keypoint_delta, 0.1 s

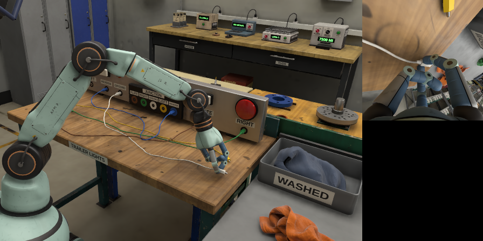R 150 601 918, 36 91 -22, 76 -42 -49, 18, tips 0 28 100, 12 2 143, -11 2 142. Base. Camera 1485, 2 42 91, 100 -4 0

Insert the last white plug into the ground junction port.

R490470511512493496490506512t500500500i485499492m515499492
